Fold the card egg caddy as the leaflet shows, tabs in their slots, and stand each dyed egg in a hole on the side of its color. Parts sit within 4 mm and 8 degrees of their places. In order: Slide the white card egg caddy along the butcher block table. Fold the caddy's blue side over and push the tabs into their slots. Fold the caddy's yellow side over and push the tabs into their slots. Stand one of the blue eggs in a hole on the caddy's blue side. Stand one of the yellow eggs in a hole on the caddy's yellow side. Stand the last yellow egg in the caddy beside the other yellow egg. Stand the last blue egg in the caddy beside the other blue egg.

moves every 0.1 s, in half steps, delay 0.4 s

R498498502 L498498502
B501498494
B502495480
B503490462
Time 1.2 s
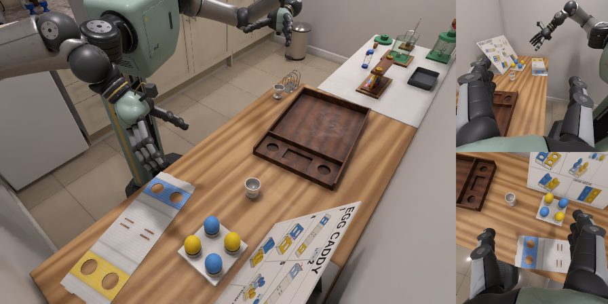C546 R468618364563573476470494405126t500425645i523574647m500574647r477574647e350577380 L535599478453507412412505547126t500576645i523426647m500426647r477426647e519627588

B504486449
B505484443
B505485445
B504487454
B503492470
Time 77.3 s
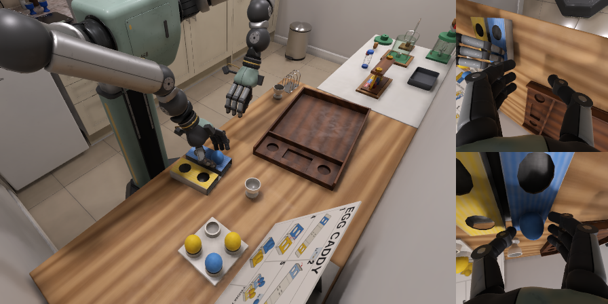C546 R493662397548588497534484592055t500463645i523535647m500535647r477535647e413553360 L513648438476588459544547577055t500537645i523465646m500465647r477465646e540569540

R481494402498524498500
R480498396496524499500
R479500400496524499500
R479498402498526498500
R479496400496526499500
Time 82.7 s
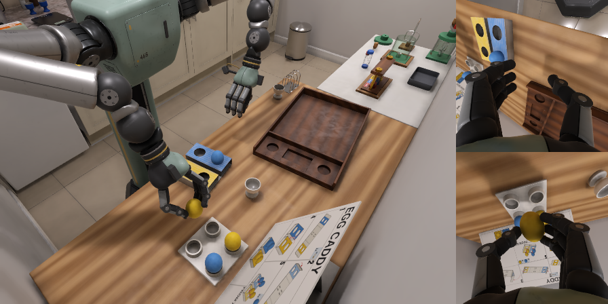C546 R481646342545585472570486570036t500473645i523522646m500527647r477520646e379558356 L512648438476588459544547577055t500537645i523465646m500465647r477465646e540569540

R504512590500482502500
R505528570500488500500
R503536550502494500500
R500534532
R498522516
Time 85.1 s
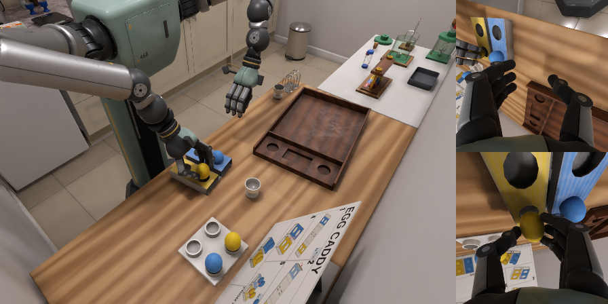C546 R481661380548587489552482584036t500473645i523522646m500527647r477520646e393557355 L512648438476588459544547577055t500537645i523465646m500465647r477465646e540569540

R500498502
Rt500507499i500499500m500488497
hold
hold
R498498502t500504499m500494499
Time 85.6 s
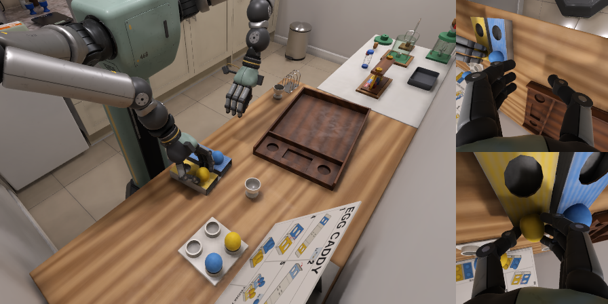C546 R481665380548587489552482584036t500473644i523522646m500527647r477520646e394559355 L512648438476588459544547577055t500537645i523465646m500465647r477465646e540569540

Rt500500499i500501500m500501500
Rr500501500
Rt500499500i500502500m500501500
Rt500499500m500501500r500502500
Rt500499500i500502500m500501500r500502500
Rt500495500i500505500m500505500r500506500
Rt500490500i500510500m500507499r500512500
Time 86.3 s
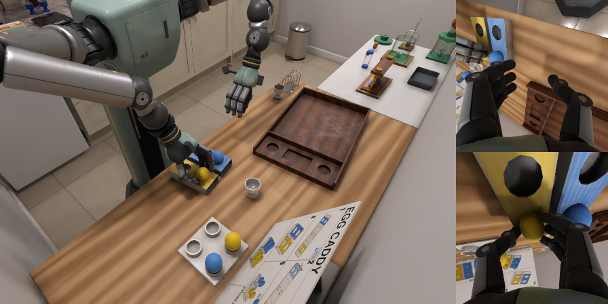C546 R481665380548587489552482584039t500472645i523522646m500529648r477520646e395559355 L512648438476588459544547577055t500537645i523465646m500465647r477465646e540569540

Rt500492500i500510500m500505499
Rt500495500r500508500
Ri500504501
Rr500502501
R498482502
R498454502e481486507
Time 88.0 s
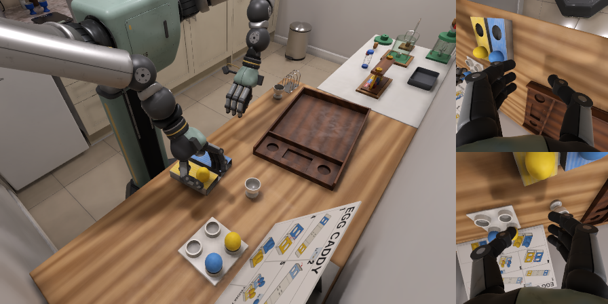C546 R490647361545586478566484573054t500463645i523535647m500535647r477535647e394551359 L513648438476588459544547577055t500537645i523465646m500465647r477465646e540569540

R533510429496518499500
R525516446498512498500
R514518466
R504512483
hold
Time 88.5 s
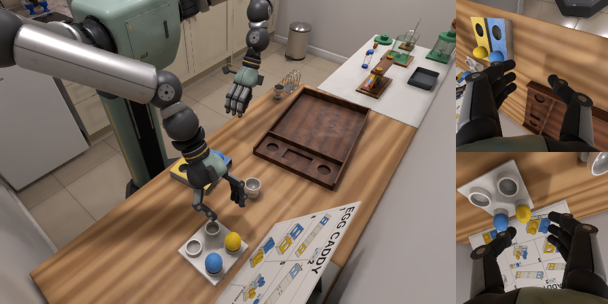C546 R501648337539585464582486556054t500463645i523535647m500535647r477535647e407551360 L512648438477588459544547577055t500537645i523465646m500465647r477465646e540569540

R500498502
hold
hold
hold
R496520501500496500500
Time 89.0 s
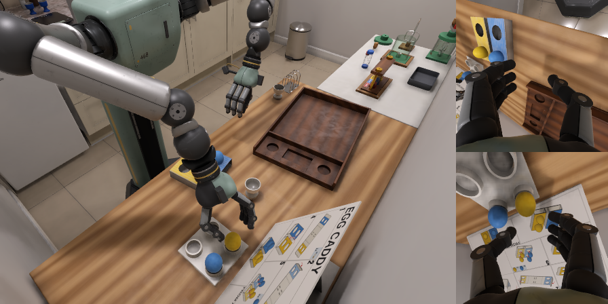C546 R505652327537584461585486551054t500463645i523535647m500535647r477535647e412554359 L512648438476588459544547577055t500537645i523465646m500465647r477465646e540569540

R496542499500492500500
R497548496500492500500
R498542498
R498536500
R498526502
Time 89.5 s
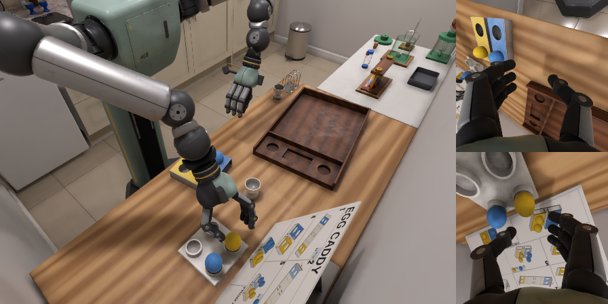C546 R505654327538584462584486552054t500463645i523535647m500535647r477535647e413555359 L512648438476588459544547577055t500537645i523465646m500465647r477465646e540569540

R498514502
hold
hold
hold
Rt500503500i500496500m500496500r500496500
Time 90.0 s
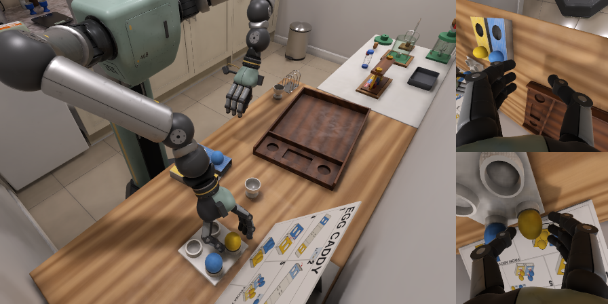C546 R505665327539584463582486555054t500463645i523535647m500535647r477535647e415561357 L512648438476588459544547577055t500537645i523465646m500465647r477465646e540569540

Rt500507500i500493500m500493500r500493500
Rt500510500i500490500m500490500r500490500
Rt500512500i500489500m500489500r500489500
Rt500512500i500489500m500489500r500489500
Rt500498500i500494500m500500499r500494500
Rt500502499i500499499m500497499r500499499
Rt500506498i500499499m500495498r500500499
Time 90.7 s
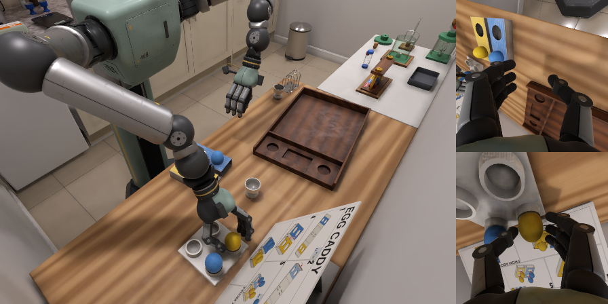C546 R505666327539584463582486555044t500468645i523529647m500529647r477529647e415561357 L512648438476588459544547577055t500537645i523465646m500465647r477465646e540569540

Rt500511497i500498499m500494499r500498499
Rt500509498i500499499m500495499r500499499
Rt500508498
Rm500494499
R501482504i500498500
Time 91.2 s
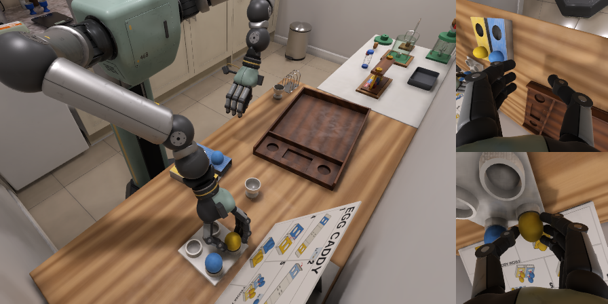C546 R505666326539584463582486555038t500471645i523521647m500526647r477520646e415561357 L512648438476588459544547577055t500537645i523465646m500465647r477465646e540569540

R499452504
R497426504498498498500e476474505
R493414509498496500500
R483426522500488500500i500496499m500492498r500499500
R471448542500474500500t500508498
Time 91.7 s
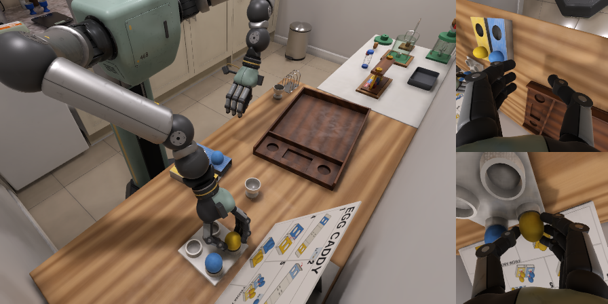C546 R505665327539584463582486555037t500472645i523522646m500527647r477519645e415560357 L512648438476588459544547577055t500537645i523465646m500465647r477465646e540569540

R461474556500466502500t500509498
R460490560500464500500r500499500
R460498562500462500500
R460498560500462500500
R462496560500464502500
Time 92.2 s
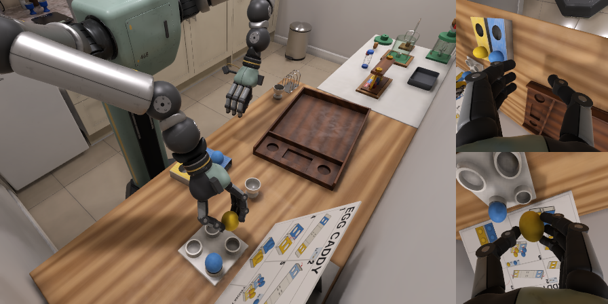C546 R502647332543584467575486564037t500473645i523522647m500527647r477519645e403553358 L513648438476588459544547577055t500537645i523465646m500465647r477465646e540569540

R462498562500464502500
R460498562500462500500
R460498562500462500500
R460498560500464502500
R462498562500464502500
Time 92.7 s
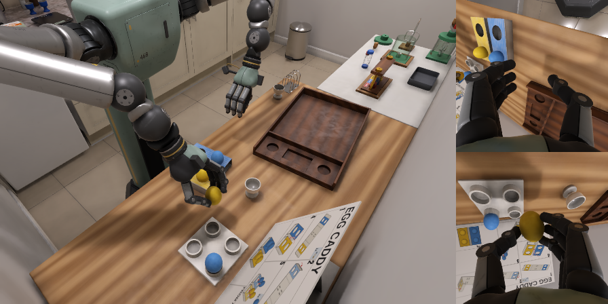C546 R491645349552584484549486586037t500473645i523522647m500527647r477518645e385555357 L512648438476588459544547577055t500537645i523465646m500465647r477465646e540569540

R462498562500462500500
R462498560500462500500e466532499
R462500562500464502500
R460502564500464502500
R464512559500468502500
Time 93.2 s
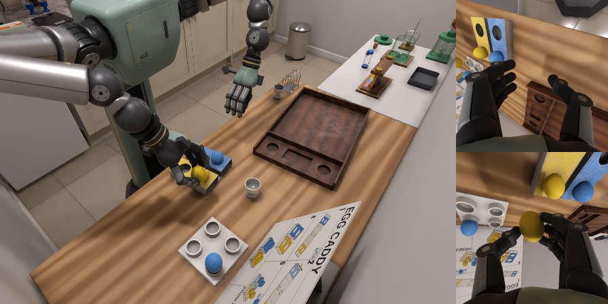C546 R481646366553585503516486598037t500473645i523522647m500527647r477518645e371561357 L512648438476588459544547577055t500537645i523465646m500465647r477465646e540569540

R470528550500478500500
R477536539500488500500
R483532526t500507498r500501500
R492520513t500505499i500497499
R495510507m500493498
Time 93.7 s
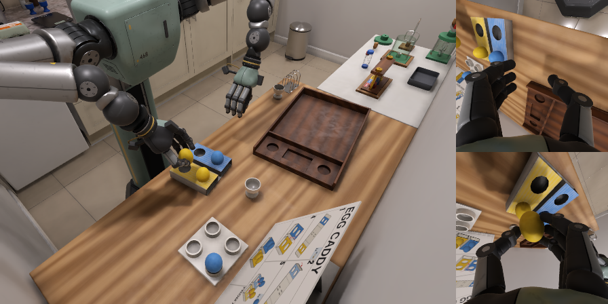C546 R470647383549585521482486597037t500473645i523522647m500527647r477518645e363569357 L512648438476588459544547577055t500537645i523465646m500465647r477465646e540569540

R499500504
Ri500498499
hold
hold
R500520502501500506500
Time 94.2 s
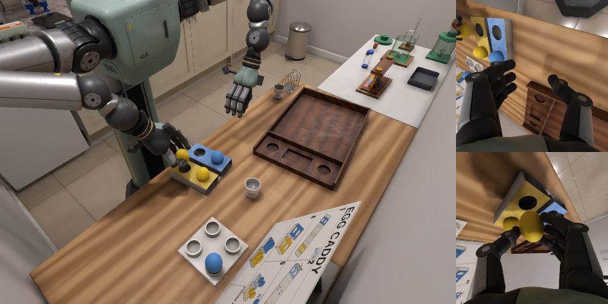C546 R467654389547585524477486596037t500473645i523522647m500527647r477519645e362572356 L512648438476588459544547577055t500537645i523465646m500465647r477465646e540569540

R503540504501500510500
R503544506
R501536504t500507498
R498522502t500508498i500497500m500493498
R496512503
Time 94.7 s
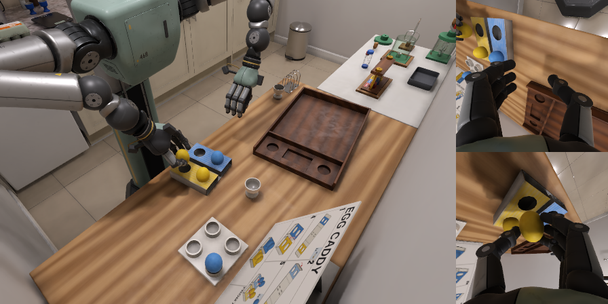C546 R467656389546585524477486596037t500472645i523522646m500527647r477519645e364570356 L512648438477588459544547577055t500537645i523465646m500465647r477465646e540569540

R498502502m500492498
hold
R500496502
hold
Rt500506498i500498499m500493498
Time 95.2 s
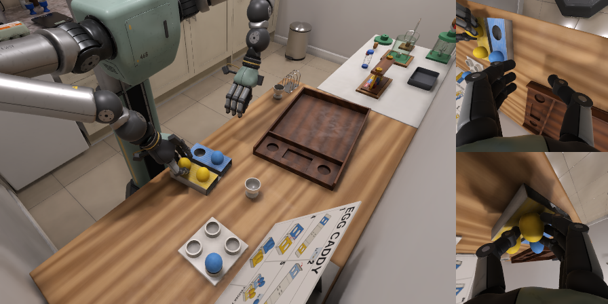C546 R467665389544587524477485596037t500473645i523522647m500527647r477519645e370569354 L512648438477588459544547577055t500537645i523465646m500465647r477465646e540569540

Rm500493499
Rt500505499m500495499
Rt500502500i500499500m500498500
Rt500499500i500500501m500500499
Ri500501500m500501500r500501500
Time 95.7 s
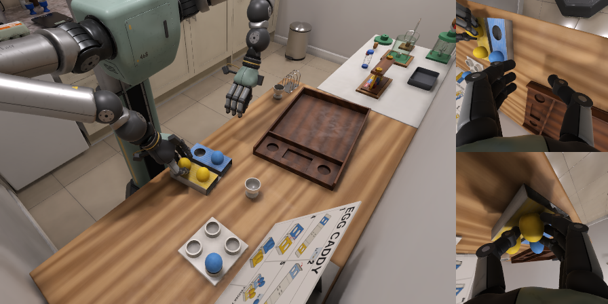C546 R467665389544587524477485596037t500473645i523522647m500527647r477519645e370569354 L512648438476588459544547577055t500537645i523465646m500465647r477465646e540569540

Rt500499500i500501500r500502500
Rt500499500i500502500m500501500r500502500
Rt500497500i500503500m500503500r500504500
Rt500493500i500508500m500506500r500510501
Rt500492500i500511500m500508500r500513501
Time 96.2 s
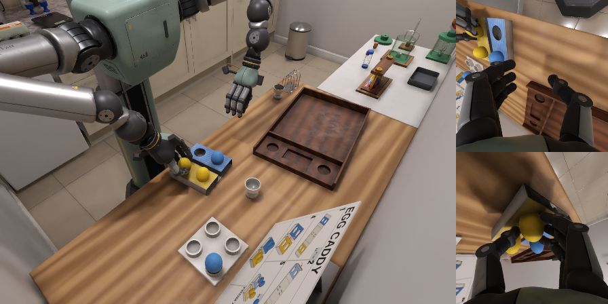C546 R467665389544587524477485596040t500471645i523523647m500528647r477519645e370569354 L512648438476588459544547577055t500537645i523465646m500465647r477465646e540569540

Rt500495500m500505500
Rm500502500
Rr500503500
R498494502
R498468502
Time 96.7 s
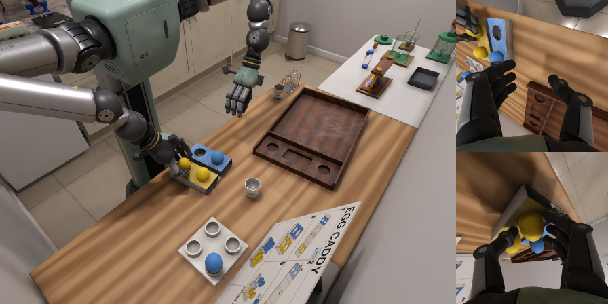C546 R467665389544587524477485596050t500466645i523530647m500534647r477528646e370569354 L512648438476588459544547577055t500537645i523465646m500465647r477465646e540569540

R498440500
R503426490500506500500
R508424473500514500500
R515448450500524500500
R521480433500532498500e502498502
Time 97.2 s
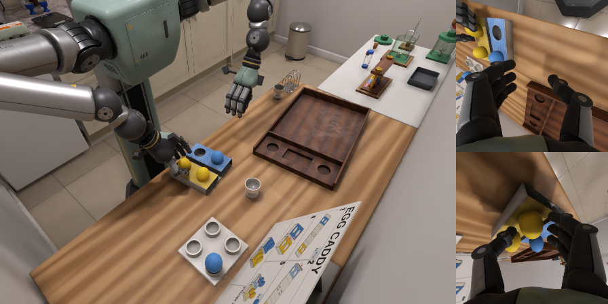C546 R467662389544587524477485596054t500464645i523535647m500536647r477534646e369569355 L512648438476588459544547577055t500537645i523465646m500465647r477465646e540569540

R526496424498536498500e510500497
R526498422498536498500
R526496424498536498500
R526496424498536498500
R524498426498536498500
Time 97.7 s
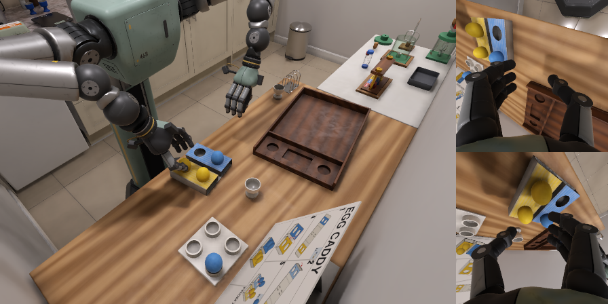C546 R471647379548586516494485599054t500464645i523535647m500536647r477534646e364566357 L512648438476588459544547577055t500537645i523465646m500465647r477465646e540569540

R526498426498536498500
R526498424498536498500
R527498428497536496500
R526498426497536496500
R526498426498536498500
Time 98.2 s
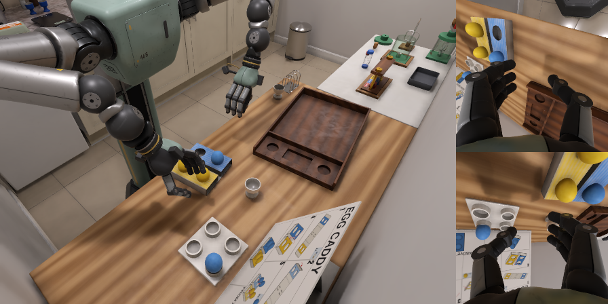C546 R478647356551586498527486595054t500464645i523535647m500536647r477534646e370563356 L512648438477588459544547577055t500537645i523465646m500465647r477465646e540569540

R526496426498536498500
R527498428500534498500
R527506428500530498500
R524514434498524498500
R516518451498514498500
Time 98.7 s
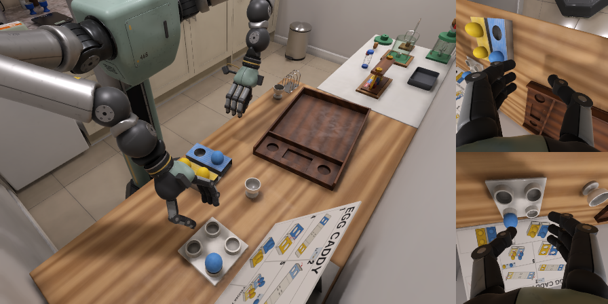C546 R486648334549585479558486580054t500464645i523535647m500536647r477534646e381558356 L512648438477588459544547577055t500537645i523465646m500465647r477465646e540569540

R508516473
R503508490
R500502498
R498498502
hold
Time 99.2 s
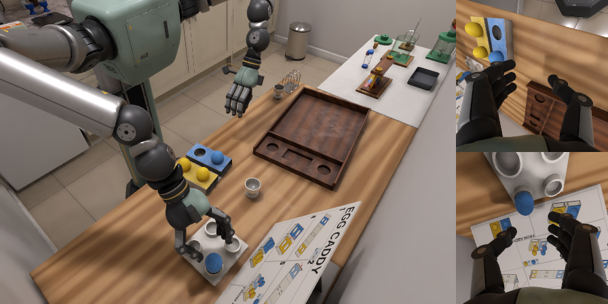C546 R493651315543584467576486563054t500464645i523535647m500536647r477534646e395558355 L513648438476588459544547577055t500537645i523465646m500465647r477465646e540569540

hold
hold
R499520504
R499540506
R499548504
R499544504
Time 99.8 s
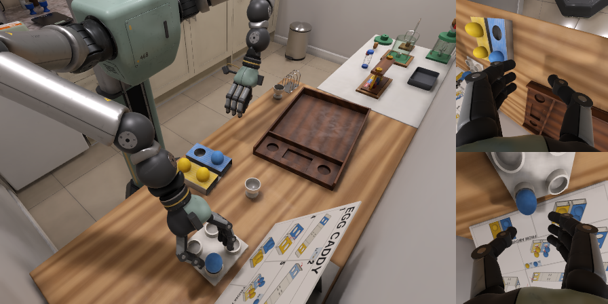C546 R493652313543584467576486563054t500464645i523535647m500536647r477534646e396559355 L512648438476588459544547577055t500537645i523465646m500465647r477465646e540569540

R499534504
R498526502
R498514502
hold
hold
